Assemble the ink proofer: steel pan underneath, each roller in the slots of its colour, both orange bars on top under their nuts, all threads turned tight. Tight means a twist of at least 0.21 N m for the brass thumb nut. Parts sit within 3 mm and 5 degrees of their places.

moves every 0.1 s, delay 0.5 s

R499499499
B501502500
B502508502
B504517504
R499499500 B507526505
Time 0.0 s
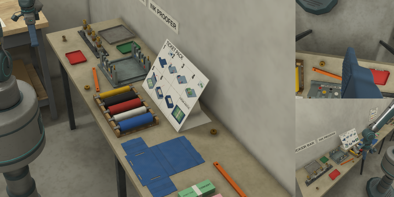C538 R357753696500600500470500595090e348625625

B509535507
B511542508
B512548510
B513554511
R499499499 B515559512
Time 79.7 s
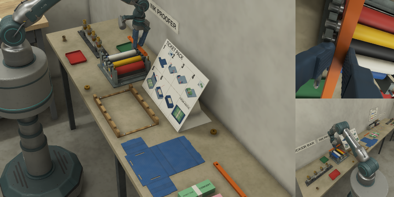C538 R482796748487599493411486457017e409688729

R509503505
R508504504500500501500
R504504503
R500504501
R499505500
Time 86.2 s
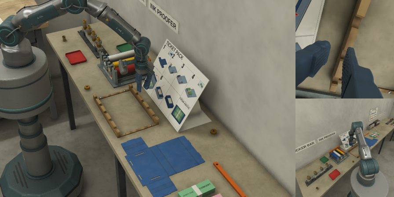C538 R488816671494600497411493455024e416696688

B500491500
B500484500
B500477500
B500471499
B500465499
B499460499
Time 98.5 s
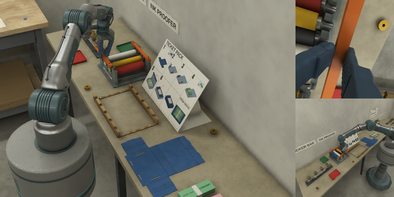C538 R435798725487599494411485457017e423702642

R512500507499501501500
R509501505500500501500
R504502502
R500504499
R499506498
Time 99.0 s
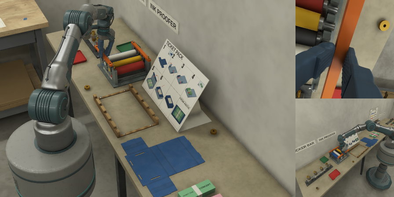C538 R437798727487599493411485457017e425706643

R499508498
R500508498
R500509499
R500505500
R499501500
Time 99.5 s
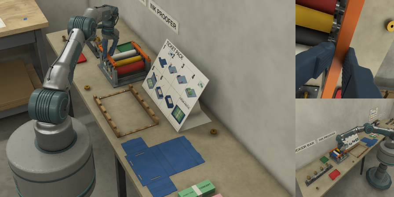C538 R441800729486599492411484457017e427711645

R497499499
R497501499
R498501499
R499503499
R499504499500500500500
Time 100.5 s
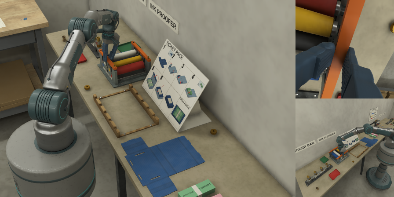C538 R441806729485599493411484457017e427713645

hold
hold
hold
R499498498
hold
hold
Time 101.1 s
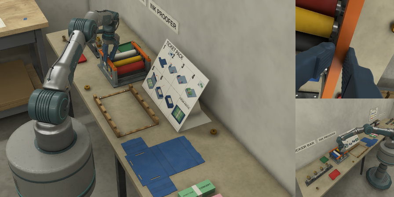C538 R441807729485599493411483457017e427714645

hold
hold
R500498498500500500510
R500498498500500500507
hold
hold
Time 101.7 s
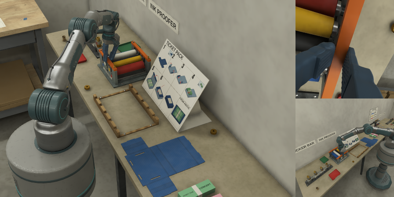C538 R441807729485599493411483458017e427713645

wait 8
R500498497
hold
R500498497
hold
hold
R498492499500500500513
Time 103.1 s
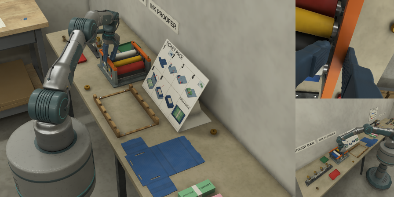C538 R441806729485599493411483458024e427713645

R498484498
R499473496
R503468491
R514474477500499499500
R524486463500498499500
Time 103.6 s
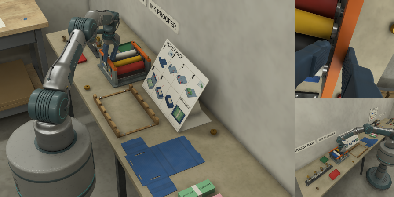C538 R441806728485599493411483458024e427712645

R529494455500497499500
R531498453501497498500
R530500453501497498500
R530500453500497499500
R531500454500497499500
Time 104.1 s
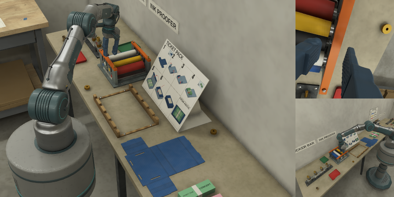C538 R445794722486599493411484457037e429698638

R531499454500498498500
R530499453500498498500
R530499453500497498500
R531500454500497499500
R531500454500497499500
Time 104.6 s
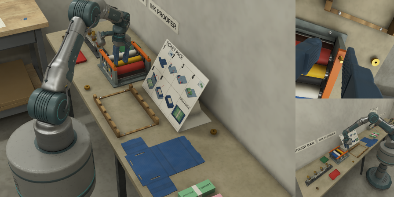C538 R463795695488599494414487451037e436682624

R531500454500498498500
R530499454500498498500
R530499454500497498500
R531500454500497498500
R531500453500497499500
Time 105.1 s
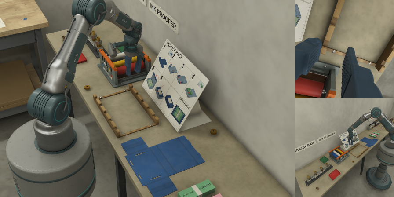C538 R479795673491599495416489447037e443673611

R531500454500498499500
R530500454501498498500
R530500454501497498500
R530500454500497498500
R531500454500498498500
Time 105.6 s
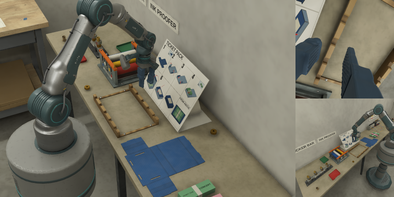C538 R497796646494600496418492443037e450668599

R531500454500498499500
R531500454500497499500
R531500455500497498500
R531500456501497498500
R533503458501497498500
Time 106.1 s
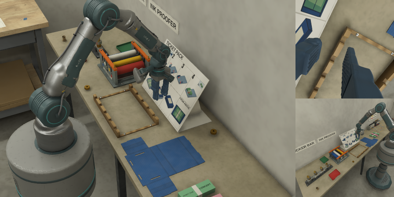C538 R512796624496600497421495439037e458666586

R537506461500498498500
R542510470500498499500
R545515480500497499500
R546520493500497499500
R546523504500497498500
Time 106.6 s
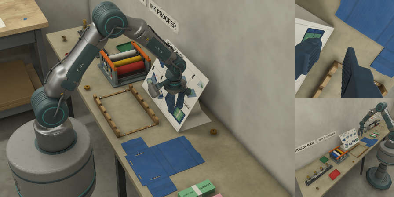C538 R529797600498600499424498435037e466668574

R545525514
R542525520500498499500
R536523522500498499500
R530520520
R521514515500499498500
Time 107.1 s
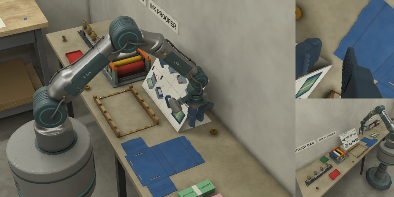C538 R553805588499600500428499431037e482684571

R513509511
R506503506
hold
hold
R498498501500500500500
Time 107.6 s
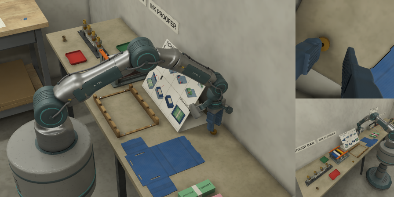C538 R574818597499600500430499429037e494707576

hold
hold
hold
hold
R498499501
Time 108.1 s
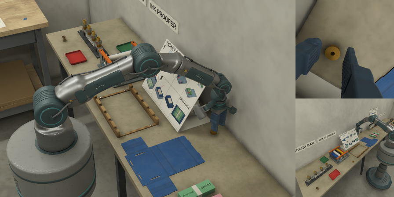C538 R576820599501600500430500428037e495709577

hold
R498499501
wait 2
R496503503
R494508506
R493515507
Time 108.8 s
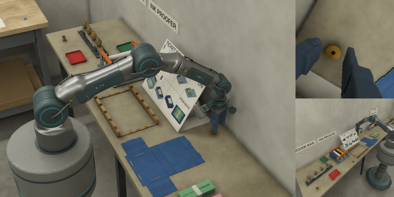C538 R576820599500600500430500428037e495709577

R494519506
R495517503
R497513501
R499509500
R499507500
hold
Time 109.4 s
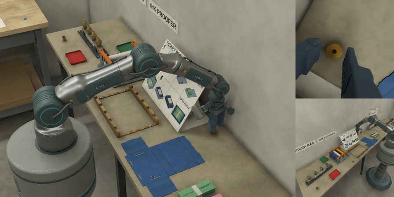C538 R574825601500600500430500428037e495712579

hold
hold
R499499500500500500463
hold
hold
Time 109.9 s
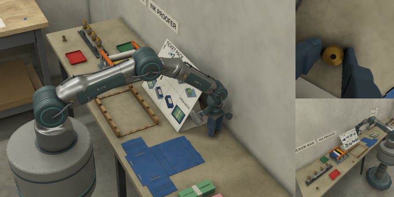C538 R574832602500600500430500428037e496715580

hold
hold
hold
hold
hold
R498491500
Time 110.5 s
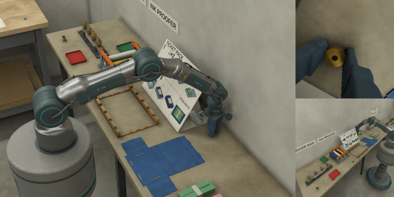C538 R574832602500600500430500428028e496715580

R496483498500499499500
R487476490500495499500
R476475481500492500500
R468474474500489501500
R463474472500486501500
R458474476500484501500
R455475484499483501500
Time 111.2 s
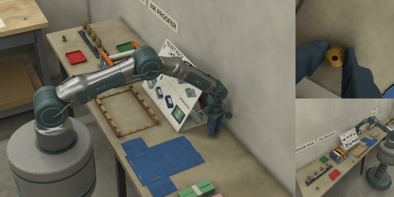C538 R573828601501600500431500427028e494708578

R453478500499482501500
R453481515499482501500
R456486528499482501500
R459490536500483501500
R463493540500485501500
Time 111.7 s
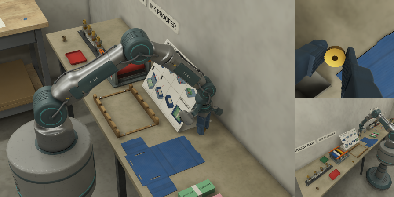C538 R554815589501600501451501413028e483684571

R465493542500486501500
R466494543500486501500
R466495543501486500500
R467494543501486500500
R467494542501486501500
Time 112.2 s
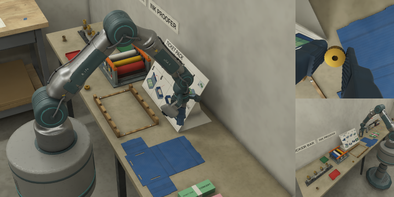C538 R531807600501600500481500402028e469672579

R467494542500486501500
R467495542500486500500
R466494542501486500500
R467494542501486501500
R467494542501486501500
